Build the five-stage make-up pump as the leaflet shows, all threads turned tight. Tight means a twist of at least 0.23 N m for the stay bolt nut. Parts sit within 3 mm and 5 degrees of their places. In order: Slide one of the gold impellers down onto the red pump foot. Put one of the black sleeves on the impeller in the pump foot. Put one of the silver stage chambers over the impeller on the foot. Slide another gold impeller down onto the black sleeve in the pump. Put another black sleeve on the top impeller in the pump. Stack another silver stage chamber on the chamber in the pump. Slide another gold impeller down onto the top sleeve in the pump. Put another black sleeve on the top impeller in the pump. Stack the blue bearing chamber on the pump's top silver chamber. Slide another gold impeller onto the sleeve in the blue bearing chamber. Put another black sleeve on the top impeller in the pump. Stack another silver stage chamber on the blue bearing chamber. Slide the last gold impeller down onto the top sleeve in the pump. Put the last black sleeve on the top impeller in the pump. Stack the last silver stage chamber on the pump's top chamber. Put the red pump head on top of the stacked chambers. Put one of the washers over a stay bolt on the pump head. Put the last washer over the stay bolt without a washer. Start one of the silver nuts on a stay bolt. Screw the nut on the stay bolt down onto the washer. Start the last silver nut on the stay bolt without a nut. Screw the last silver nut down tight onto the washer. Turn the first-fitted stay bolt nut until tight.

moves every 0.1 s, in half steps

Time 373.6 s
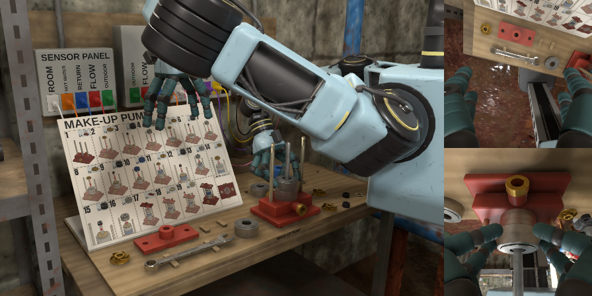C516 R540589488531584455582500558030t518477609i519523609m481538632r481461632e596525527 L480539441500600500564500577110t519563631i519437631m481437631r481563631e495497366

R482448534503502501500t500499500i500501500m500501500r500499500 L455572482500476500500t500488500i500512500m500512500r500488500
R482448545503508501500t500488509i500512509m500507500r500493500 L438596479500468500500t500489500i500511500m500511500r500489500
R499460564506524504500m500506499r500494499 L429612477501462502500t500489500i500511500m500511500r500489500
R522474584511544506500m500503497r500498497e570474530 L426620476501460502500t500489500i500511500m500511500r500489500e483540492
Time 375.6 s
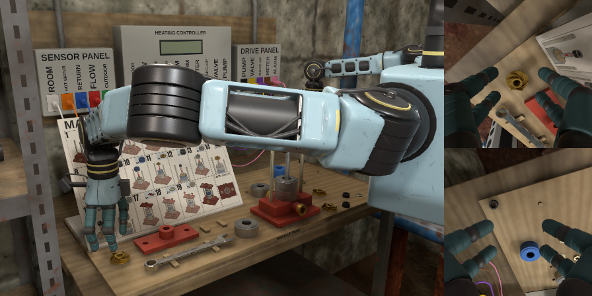C516 R577583576497600499531500405053t519465617i519535618m481535618r481465618e643519534 L444598429500600500504500600049t519533631i519468631m481468631r481532631e486520368

R523500538
R510498518503512497500
hold
hold
R501498497
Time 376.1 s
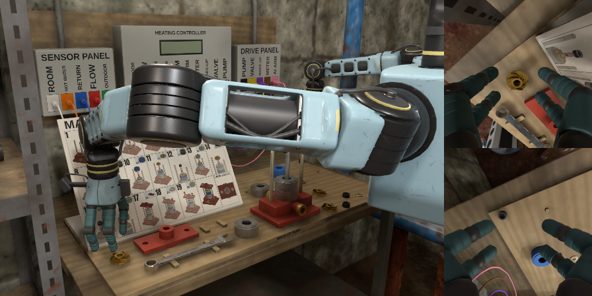C516 R579583580500600500523500403053t519465617i519535618m481535618r481465618e641519534 L444598429500600500504500600049t519533631i519468631m481468631r481532631e486520368

hold
hold
hold
R500498496 L503498497
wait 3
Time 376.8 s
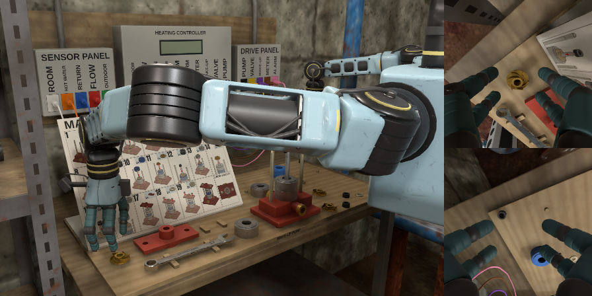C516 R579583580500600500523500403053t519465617i519535618m481535618r481465618e641519534 L445598429500600500504500600049t519533631i519468631m481468631r481532631e486520368

hold
L499512498
L499524498
L499538498
R499498498 L499542498
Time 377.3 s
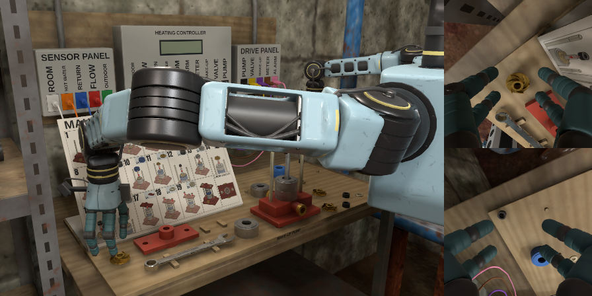C516 R579583580500600500523500403053t519465617i519535618m481535618r481465618e641519534 L444600428500600500504500600049t519533631i519468631m481468631r481532631e486521368

L499540498
L499534498
L502522499
hold
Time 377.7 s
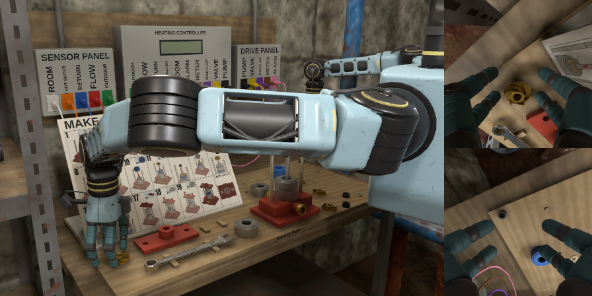C516 R579583580500600500523500403053t519465617i519535618m481535618r481465618e641519534 L444607428500600500504500600049t519533631i519468631m481468631r481532631e485524370

hold
hold
Lm500508500r500492500
L501500497m500514500r500486500
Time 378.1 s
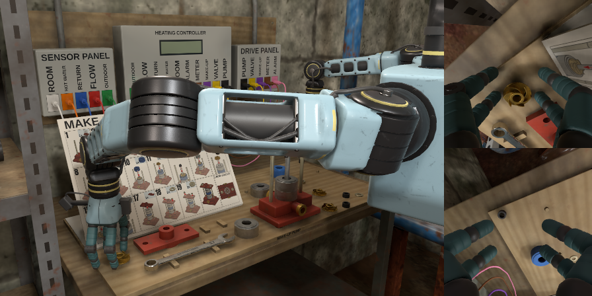C516 R579583580500600500523500403053t519465617i519535618m481535618r481465618e641519534 L444607429500600500504500600049t519533631i519468631m481471631r481530631e485524370

Lm500514500r500486500
Lm500514500r500486500
Lm500515498r500485498
Lm500515498r500484498
Lm500515497
hold
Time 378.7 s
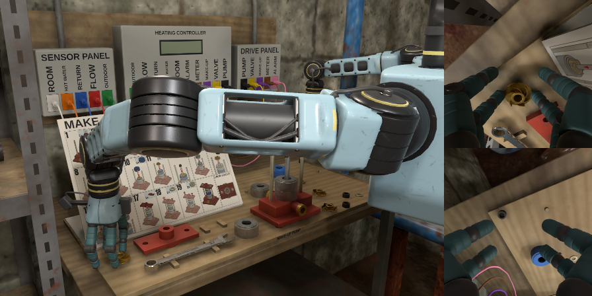C516 R579583580500600500523500403053t519465617i519535618m481535618r481465618e641519534 L444607429500600500504500600049t519533631i519468631m481474633r481526634e485524370

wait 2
L504482500
L513460505500504500500
L535438520500510500500
L562424536500516500500
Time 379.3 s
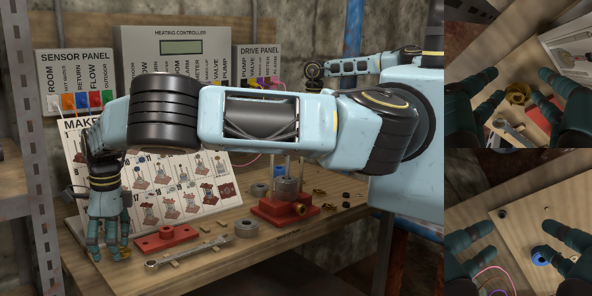C516 R579583580500600500523500403053t519465617i519535618m481535618r481465618e641519534 L446602430500600500505500600049t519533631i519468631m481474634r481526634e486522369

R504498498 L586420552500520500500
L598420560500524500500
L605424565500528500500
L608426568499530498500
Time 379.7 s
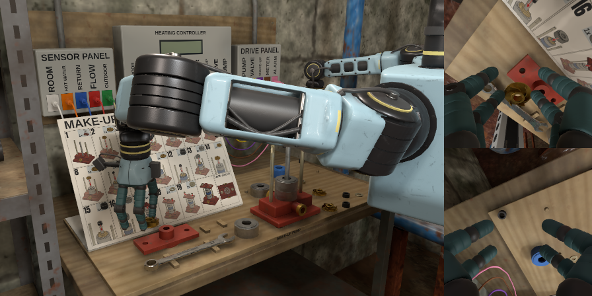C516 R579583580500600500523500403053t519465617i519535618m481535618r481465618e641519534 L460589439499600500518500598049t519533631i519468631m481474634r481526634e487516369

L611428569499530498500
L613428569499530498500
L613430569499530498500e509460555
L613432569499530498500e514456562
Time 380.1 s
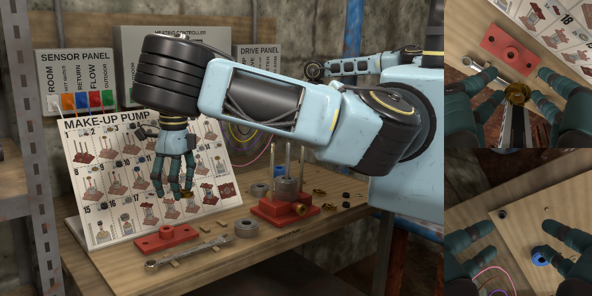C516 R579583580500600500523500403053t519465617i519535618m481535618r481465618e641519534 L479578451499600500535500594049t519533631i519468631m481474634r481526634e488511375

L613432569499532498500
L613432569502532499500
L612430567502532499500
L612430567501530497500
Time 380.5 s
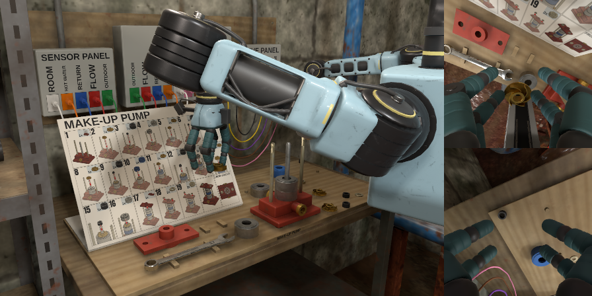C516 R579583580500600500523500403053t519465617i519535618m481535618r481465618e641519534 L497566463499600500551501586049t519533631i519468631m481474634r481526634e491504386

L614430566499530498500
L614432566499530498500
L617444567502532499500e548468586
L620458565502534499500
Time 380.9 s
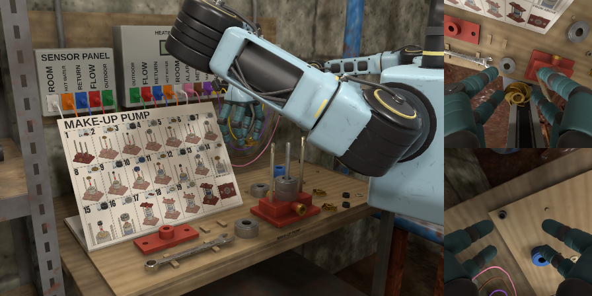C516 R579583580500600500523500403053t519465617i519535618m481535618r481465618e641519534 L516555474499600499565501576049t519533631i519468631m481474634r481526634e497498400

L621480563502534499500
L617498558501534497500
L597514547501528497500
L571522532501520497500
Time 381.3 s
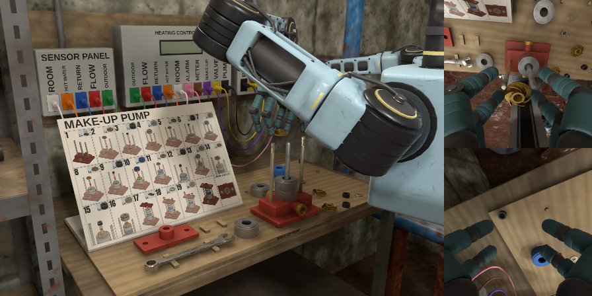C516 R579583580500600500523500403053t519465617i519535618m481535618r481465618e641519534 L535553485499600499579501562049t519533631i519468631m481474634r481526634e506497414

L540518517
hold
L504504498502502499500
hold
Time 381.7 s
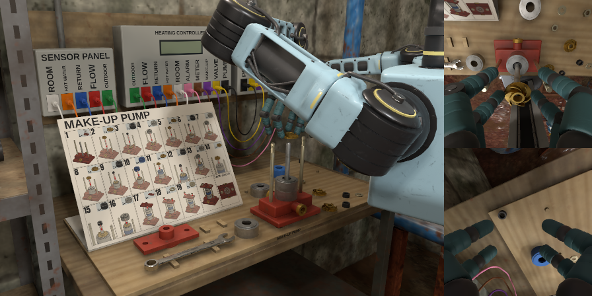C516 R579583580500600500523500403053t519465617i519535618m481535618r481465618e641519534 L540556487500600500581500558049t519533631i519468631m481474634r481526634e508498418

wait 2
L501498497
L501500497
L499508498
L497518499
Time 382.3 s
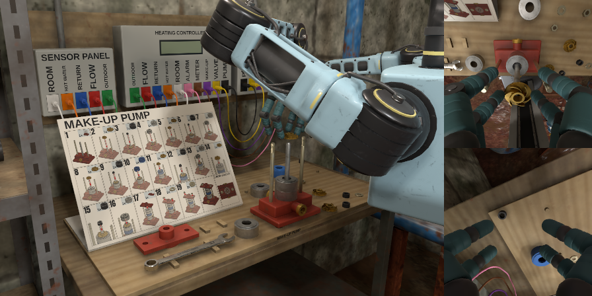C516 R579583580500600500523500403053t519465617i519535618m481535618r481465618e641519534 L540556487500600500582500558049t519533631i519468631m481474634r481526634e508498418

L497524497
L498524496
L500516496
L501508497
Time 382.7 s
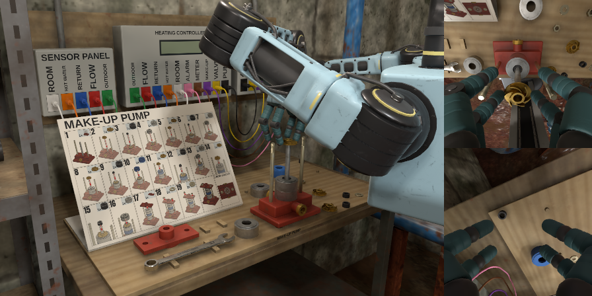C516 R579583580500600500523500403053t519465617i519535618m481535618r481465618e641519534 L540560487500600500582500558049t519533631i519468631m481474634r481526634e507499418

hold
hold
hold
L501500497m500508499r500492499
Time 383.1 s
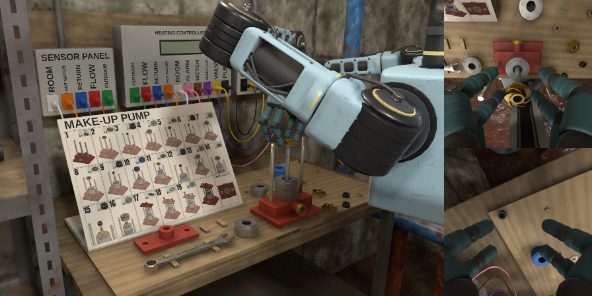C516 R579583580500600500523500403053t519465617i519535618m481535618r481465618e641519534 L540560487500600500582500558049t519533631i519468631m481474634r481526634e507500418

L501498497m500499500r500501500
Lt500499500i500501500
Lt500496500i500504500
L500494496
L500490496i500503500
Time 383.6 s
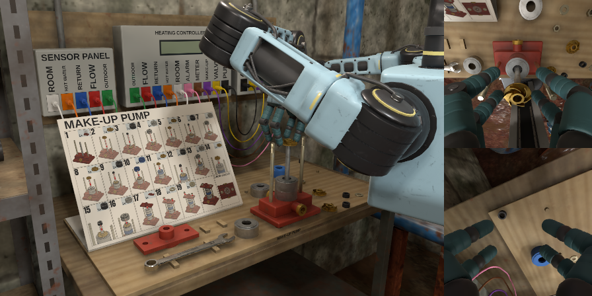C516 R579583580500600500523500403053t519465617i519535618m481535618r481465618e641519534 L540560487500600500582500558044t519530631i519470631m481472634r481527634e507500418

L502484495
L502482495
L502486495
Lm500497499r500503499
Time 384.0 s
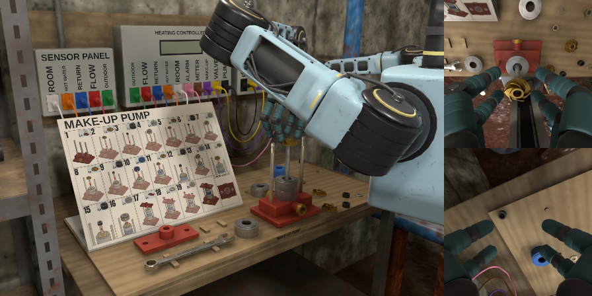C516 R579583580500600500523500403053t519465617i519535618m481535618r481465618e641519534 L540558487500600500582500558042t519529631i519471631m481472634r481527634e507499418

Lm500496498r500505498
Lm500498498r500503498
Lm500500498r500501498
Lr500499499
Lm500501500r500499499
Lm500501500
L498498496
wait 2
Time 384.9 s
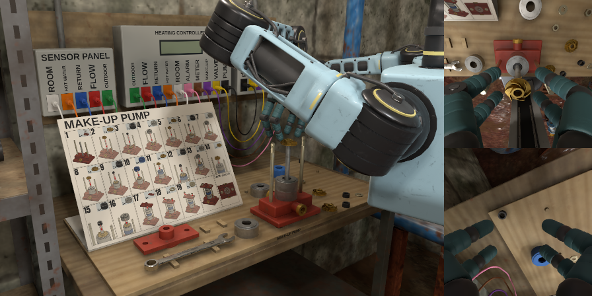C516 R579583580500600500523500403053t519465617i519535618m481535618r481465618e641519534 L540557487500600500582500558042t519529631i519471631m481471631r481529631e507499417

L500500496494500496500t500488500i500512500m500512500r500488500
L498502496490500491500
L499504498484500489500t500488500i500512500m500512500r500488500
L499504498484500489500t500491497i500514495m500515495r500486495
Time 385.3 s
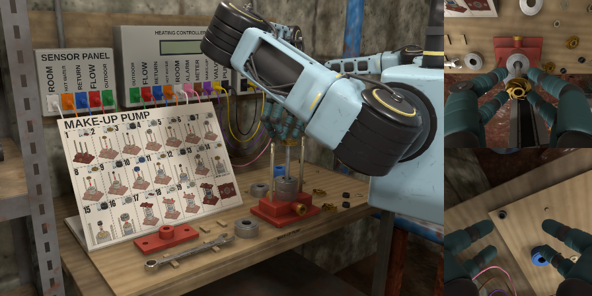C516 R579583580500600500523500403053t519465617i519535618m481535618r481465618e641519534 L540558487504600495582500558020t519518631i519481631m481481631r481519631e507500419

L499504498484500488500t500498500i500503500m500503500r500496500
L501504497484500488500t500490496i500516494m500516494r500484494
L501504497484500488500t500502501i500497502m500497502r500503502
L499504498484500489500t500502501
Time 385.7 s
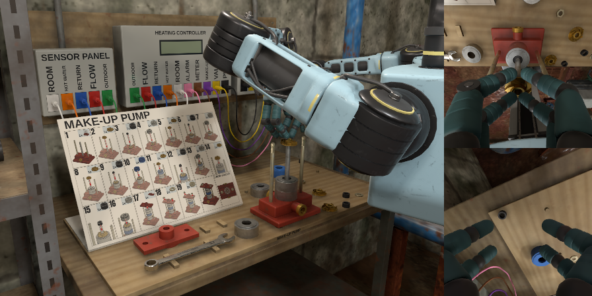C516 R579583580500600500523500403053t519465617i519535618m481535618r481465618e641519534 L540559487511598485582500558002t519510629i519492628m481492628r481508628e509503422

L499506498485500491500
L498510496488500492500
L500512496488500492500
L502516495488500492500m500498500
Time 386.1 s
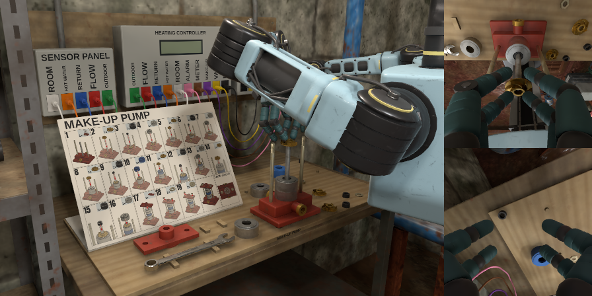C516 R579583580500600500523500403053t519465617i519535618m481535618r481465618e641519534 L540559487516596478582500558014t519515631i519485631m481487631r481514631e510506425

L501518497490500493500
L501520497490500493500m500497501r500502501
L501526497491500495500
L500534496491500495500r500503501
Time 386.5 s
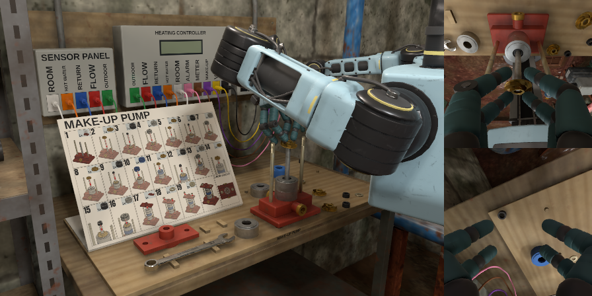C516 R579583580500600500523500403053t519465617i519535618m481535618r481465618e641519534 L540561487520594471582500558014t519515631i519485631m481486630r481514630e511509428

L500552496m500496502
L500568496r500504502e496526506
L502580495e493530505
L502582495m500495503e495526504
